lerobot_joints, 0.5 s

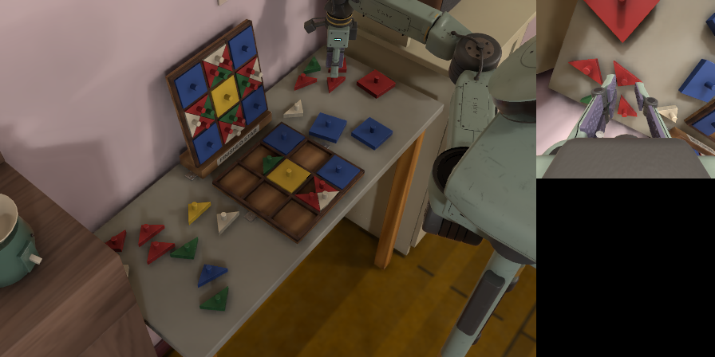R joints 70 101 -89 73 -80 95 -32, 738 -333 66, 0 1 -100, -58 82 1, 30. Torso joints 592. Base. Camera 56 736 1133, 41 -48 -77, -77 -64 -1
{"j1.pos": 70.2, "j2.pos": 100.7, "j3.pos": -88.6, "j4.pos": 73.0, "j5.pos": -79.7, "j6.pos": 94.5, "j7.pos": -32.0, "grip.pos": 25, "t1.pos": 592.3, "forward.pos": 0.0, "left.pos": 0.0, "turn_left.pos": 0.0}

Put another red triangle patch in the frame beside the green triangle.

{"j1.pos": 70.0, "j2.pos": 100.3, "j3.pos": -89.1, "j4.pos": 73.0, "j5.pos": -80.5, "j6.pos": 93.7, "j7.pos": -32.1, "grip.pos": 25, "t1.pos": 592.3, "forward.pos": -0.1, "left.pos": -0.1, "turn_left.pos": 0.0}
